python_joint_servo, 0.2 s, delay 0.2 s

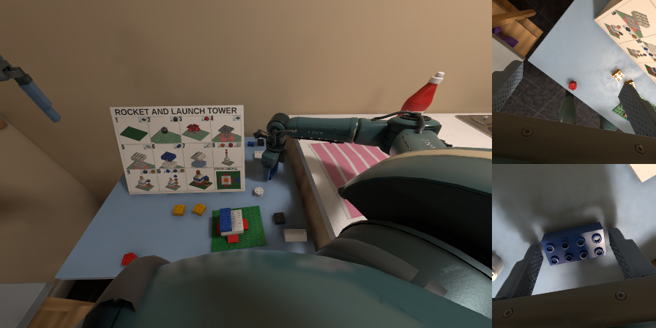R joints 61 66 -76 101 -104 80 9, 429 -348 820, 0 0 -100, 45 -89 0, 76. L joints 113 28 -94 61 -75 106 -145, 559 208 1140, 0 1 -100, 0 -100 -1, 110. Torso joints 380. Base. Head -30 46. Camera 99 -40 1309, 60 -35 -72, -50 -87 0
right.servo_j([1.060, 1.146, -1.333, 1.771, -1.819, 1.389, 0.151])
right.gripper.move(0.076)
left.servo_j([1.969, 0.484, -1.642, 1.070, -1.318, 1.843, -2.533])
left.gripper.move(0.110)
torso.move(0.380)
base.move(0.000, 0.000, 0.000)
head.move(-0.524, 0.799)

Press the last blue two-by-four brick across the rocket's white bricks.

right.servo_j([1.060, 1.145, -1.333, 1.769, -1.819, 1.388, 0.150])
right.gripper.move(0.052)
